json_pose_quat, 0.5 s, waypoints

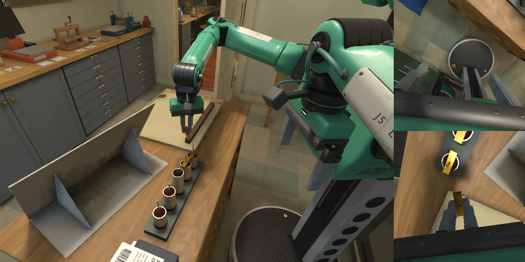R 534 -145 148, 0 0 -100, 98 18 0, 13. L 332 208 330, 0 0 -100, 0 -100 0, 110. Base. Camera 556 487 614, -8 -80 -60, -100 7 3
{"right": {"position": [0.534, -0.145, 0.148], "rotation": [0.000, -0.642, -0.767, 0.001], "gripper": 0.013}, "left": {"position": [0.332, 0.208, 0.330], "rotation": [0.001, -1.000, 0.000, 0.001], "gripper": 0.110}, "base": [0.000, 0.000, 0.000]}

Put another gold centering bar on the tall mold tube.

{"right": {"position": [0.546, -0.016, 0.174], "rotation": [0.003, -0.816, -0.578, 0.003], "gripper": 0.000}, "left": {"position": [0.332, 0.209, 0.330]}}
